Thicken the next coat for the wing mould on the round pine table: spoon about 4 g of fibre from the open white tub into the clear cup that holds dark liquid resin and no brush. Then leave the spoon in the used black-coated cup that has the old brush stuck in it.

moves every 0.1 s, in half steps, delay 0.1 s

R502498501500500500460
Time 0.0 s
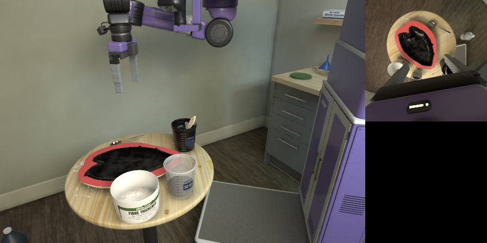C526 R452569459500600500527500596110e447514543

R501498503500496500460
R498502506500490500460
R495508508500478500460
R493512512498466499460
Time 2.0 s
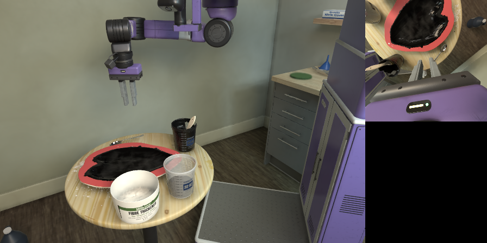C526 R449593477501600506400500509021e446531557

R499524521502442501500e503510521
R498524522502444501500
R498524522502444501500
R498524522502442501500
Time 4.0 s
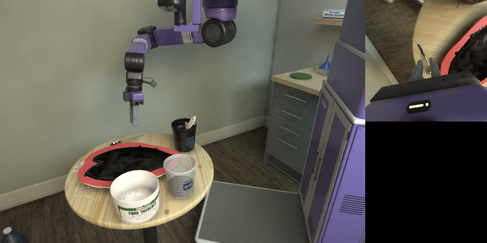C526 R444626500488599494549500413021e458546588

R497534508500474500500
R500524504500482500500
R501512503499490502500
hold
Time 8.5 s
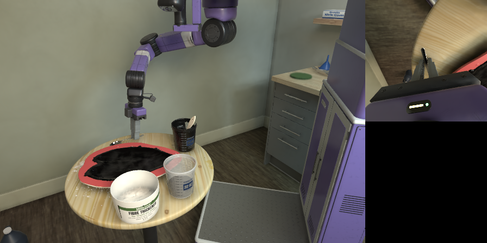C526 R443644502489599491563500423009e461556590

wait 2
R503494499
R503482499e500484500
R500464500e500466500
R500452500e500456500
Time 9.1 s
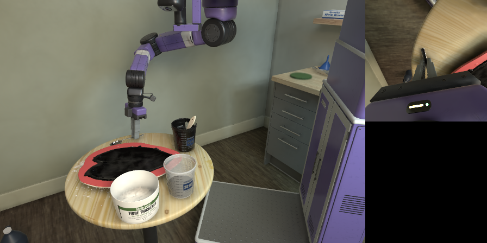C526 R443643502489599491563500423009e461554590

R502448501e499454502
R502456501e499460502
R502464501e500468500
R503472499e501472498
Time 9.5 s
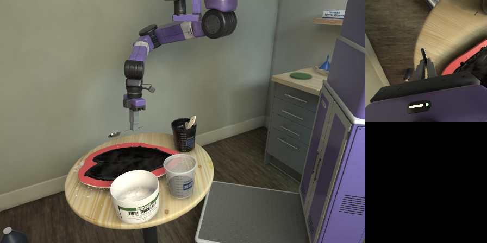C526 R443633502489599491563500423009e461545590

R503484499e501482498
hold
R500498500
hold
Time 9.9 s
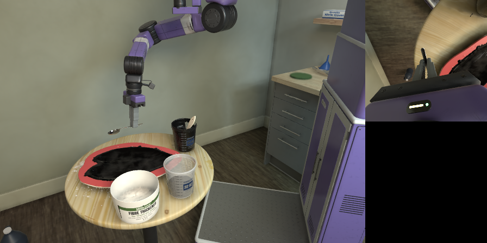C526 R443629502489599491564500423009e461541590

hold
R507492488501504498500
R516486475503510495500
R527478453507516493500
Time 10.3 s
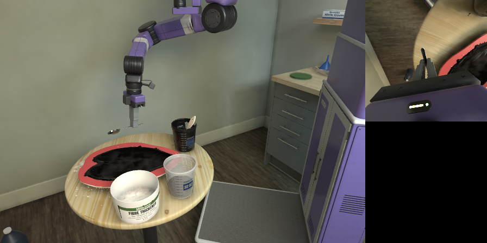C526 R444628500490599492562500421009e460541589

R537470434508522491500
R542464418509526486500
R543462409508530484500
R544460405508532484500
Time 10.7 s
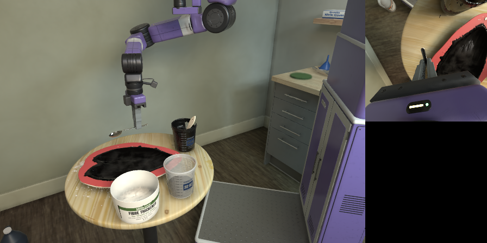C526 R451622484498600499547500412009e453542572

R541460405506530483500e479500395
R539460404505530482500e486496399
R537460405505532482500e492496405
R533462403502532482500e497498411
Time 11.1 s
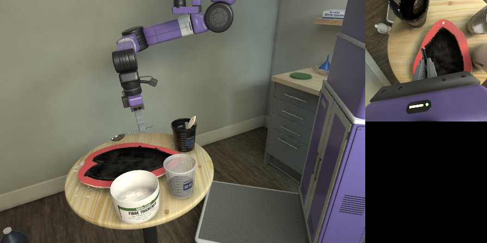C526 R460614463513599503524500403009e447542548

R531462402502530482500
R528464399500532481500
R527468397498534480500
R524472395497536479500e515502424
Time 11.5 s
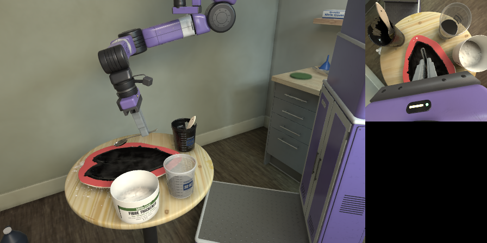C526 R467606440528596500499500400009e448542528

R522474391496536481500e518500426
R517476390494536480500e521504433
R515478394492538479500e522508438
R512476399491538480500e523512448
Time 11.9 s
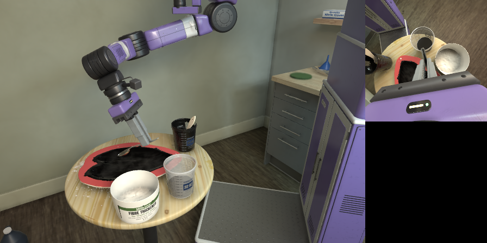C526 R471601416542590488472500404009e452542511

R509478399490538482500e523510453
R507480403487538483500e520510461
R505478406487536483500e521510471
R503480417486534484500e516512475
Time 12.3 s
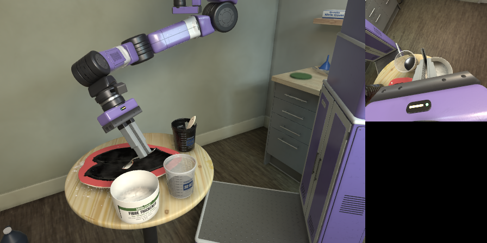C526 R473597394549582469446501416009e457544499

R503484428487532487500e511514486
R500486451489524491500
R500488469492514495500
R500494486
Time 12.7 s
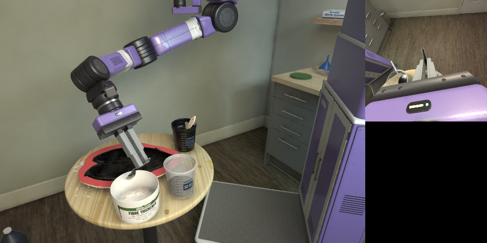C526 R473594380549574453430501428009e461547495

R499498497499502502500
R501496503
R501496503
hold
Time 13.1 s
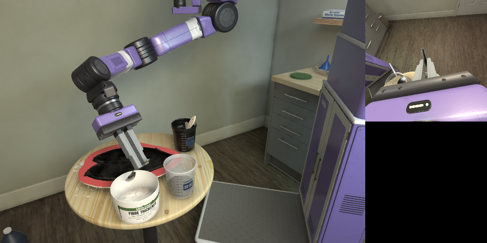C526 R473594378548573452429500430009e461547494

hold
hold
R502498504
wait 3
R501508503497500498500
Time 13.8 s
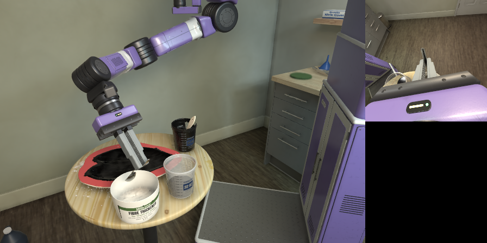C526 R473595379548573452429500429009e461547495

R500522504496500495500
R496544507493500493500
R495558508491500492500
R492564509491502492500
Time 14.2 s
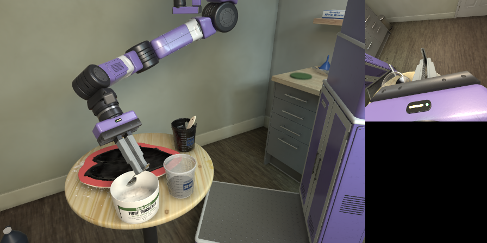C526 R473600379550570450429500429009e462552496

R495562508493500493500
R496556507498500499500e514522497
R498546503502500504500e507506493
R497532505508500510500e504496490
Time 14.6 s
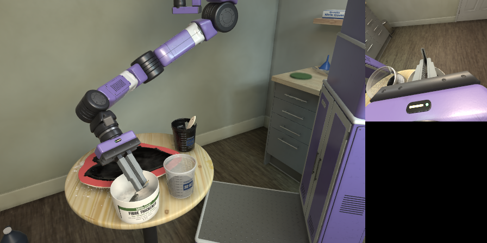C526 R471615381553565446429500429009e466561497

R494524510513500513500e501488491
R490516512515500514500
R489512514515500514500
R493508512514500516500
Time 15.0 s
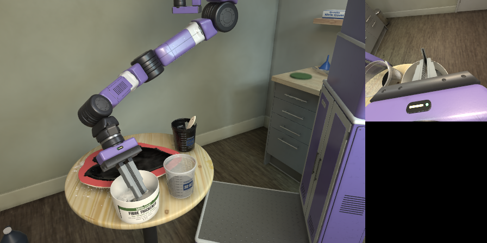C526 R470621382548574452429500429009e466559495

R495506508514500516500
R498498503515500514500
R504492500515500514500
R508488495517500518500
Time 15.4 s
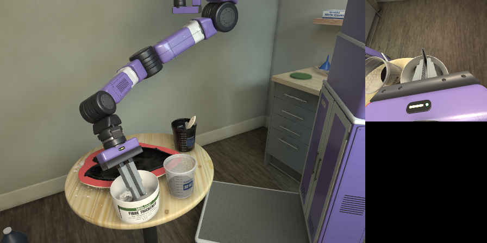C526 R468623384539583461429500429009e465555492

R511488493520500520500
R511488490522500521500
R511488490523500524500
R513488491524500525500
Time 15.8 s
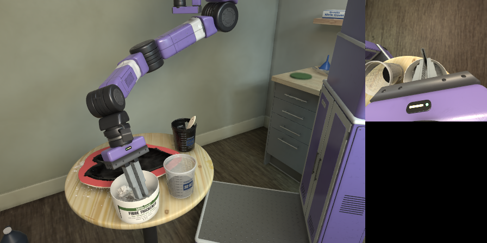C526 R470621382527593474429500429009e468547483

R511486493524500525500
R513476494519500522500
R513464494514500516500
R513458494510500511500e525464471
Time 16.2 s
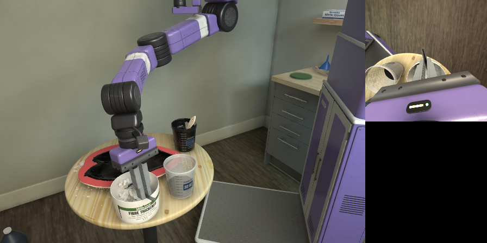C526 R472618380509599490429500429009e477539471

R514458497509500508500
R511464498506500506500
R507476500503500502500
R504486500502500501500
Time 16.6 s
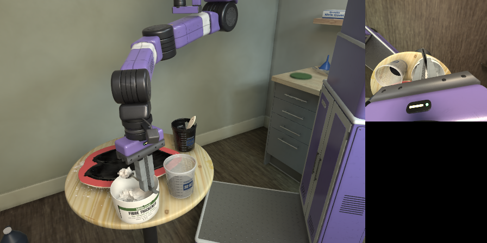C526 R475610379503600497429500429009e482533466

hold
hold
R501498503
hold
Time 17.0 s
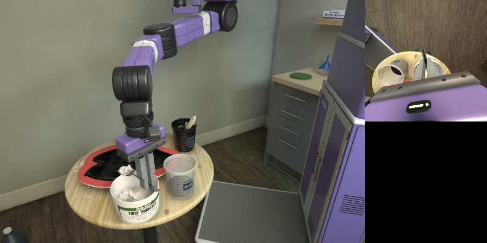C526 R475609378502600498429500429009e483532465

R502496504
R512496507
R526496512
R547496520
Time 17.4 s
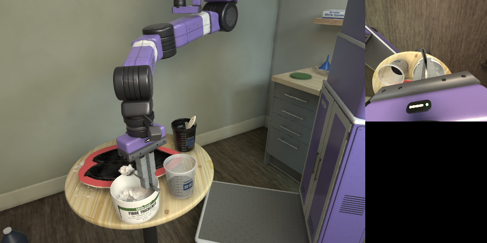C526 R476609379502600497429500429009e482532466

R563496528498500499500
R570496532499500497500
R574494533499500497500
R574494533499500497500
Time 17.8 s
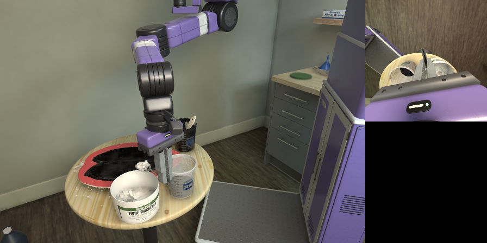C526 R488609384503600496429499429009e476534471

R574494533
R574496533499500497500
R572494532498500496500e492504509
R559492526494500491500
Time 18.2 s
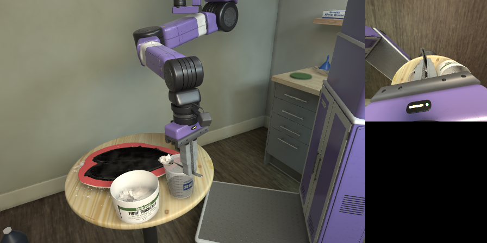C526 R505608391504600495429499430009e473536474

R543490518489500488500
R524488511483500482500
R510486504477498476500
R501484503474498474500
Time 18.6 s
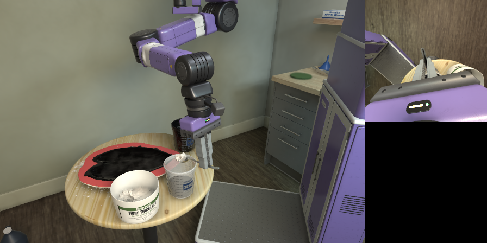C526 R514607395512598487429499430009e468539481

R497484505474500474500
R495484508476500475500e470544573
R492484509476500475500e476548575
R490484512474500474500e484556578
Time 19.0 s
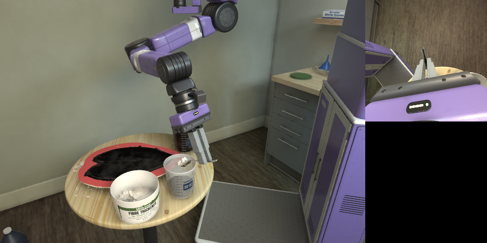C526 R514604396531590468429500429009e460549496

R489486514475500472500e492562580
R488486516474500474500e501564577
R487488518474500474500e510566575
R484486518474500474500
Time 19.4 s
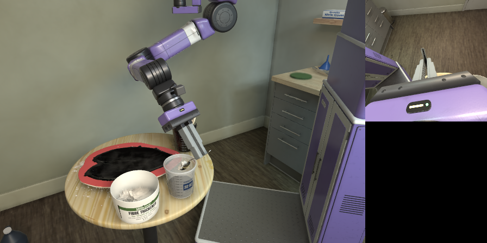C526 R511601398548574452429500429009e458562513

R482484522476500475500
R482486522477500476500
R483488520478500479500
R486490515482500484500
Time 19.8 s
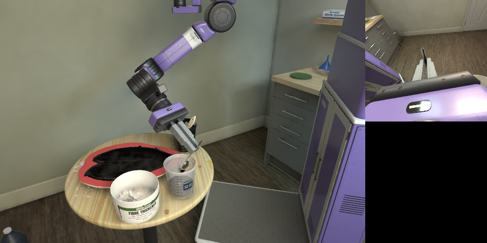C526 R507599403560553440429500430009e464576528

R491492511489500488500
R497496508494500494500
hold
hold
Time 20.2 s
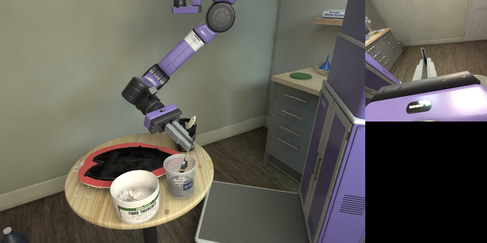C526 R505598405564541435429500430009e469583533

hold
hold
hold
hold
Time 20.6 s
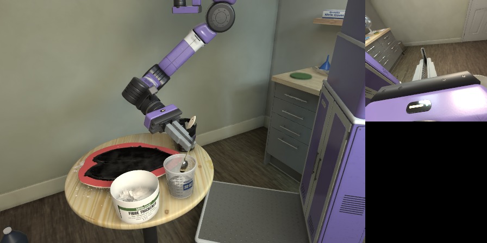C526 R505598405564541435429500430009e469583533

hold
hold
hold
R505496496504500505500
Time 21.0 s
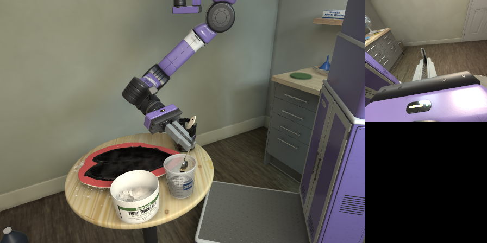C526 R505598405564541435429500430009e469583533

R510496492508500510500
R517498487516500515500
R520494484522500521500e456432453
R520482484523500524500
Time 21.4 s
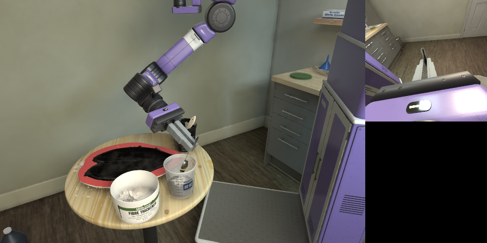C526 R506598403561549438429500430009e465578529

R513468482519500522500
R497462479515500517500
R471464475511500512500
R442478468507500507500
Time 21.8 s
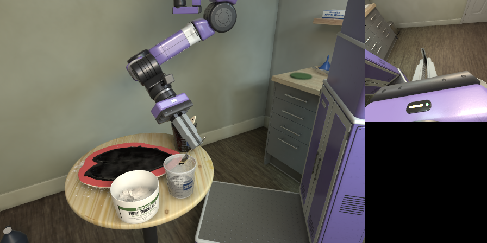C526 R508592399552567447429499430009e457562517

R419494460504500505500
R408506458502500504500e502472459
R410510459e504474460
R425522469
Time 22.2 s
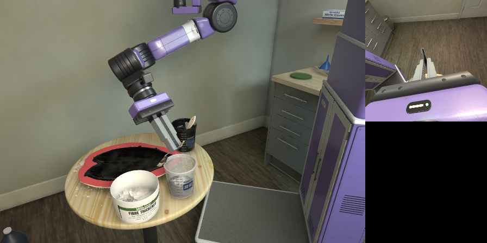C526 R492591390549572451429500429009e457554508

R446540480497502498500
R470558495494502494500
R484568506491502492500
R492570509491500492500
